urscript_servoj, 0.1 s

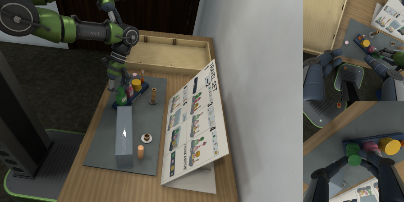R joints -40 30 42 -14 -106 -22, 466 70 116, 3 5 -100, 46 88 6, 20, tips 0 -19 144, 12 18 147, -12 19 146. L joints 34 -15 118 57 -98 74, 421 285 276, 41 -12 -90, 21 -95 22, 50, tips 0 34 145, 12 -33 147, -12 -33 147. Torso joints 831. Base. Camera 653 -553 713, -5 69 -72, 99 13 5
servoj([-0.6924, 0.5205, 0.7334, -0.2410, -1.8437, -0.3885]) # right
rq_move(214) # right
set_thumb([0.000, -0.019, 0.144]) # right
set_index([0.012, 0.018, 0.147]) # right
set_middle([-0.012, 0.019, 0.146]) # right
servoj([0.5921, -0.2648, 2.0680, 0.9998, -1.7167, 1.2934]) # left
rq_move(155) # left
set_thumb([0.000, 0.034, 0.145]) # left
set_index([0.012, -0.033, 0.147]) # left
set_middle([-0.012, -0.033, 0.147]) # left
set_torso([0.831])
set_base([0.000, 0.000, 0.0000])

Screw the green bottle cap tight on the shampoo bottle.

servoj([-0.6324, 0.5434, 0.6935, 0.0799, -1.8691, 0.1291]) # right
rq_move(244) # right
set_thumb([0.000, -0.008, 0.140]) # right
set_index([0.012, 0.008, 0.144]) # right
set_middle([-0.012, 0.010, 0.143]) # right
servoj([0.5922, -0.2654, 2.0690, 1.0000, -1.7171, 1.2937]) # left
rq_move(154) # left
set_thumb([0.000, 0.033, 0.145]) # left
set_index([0.012, -0.032, 0.146]) # left
set_base([0.000, 0.000, 0.0003])
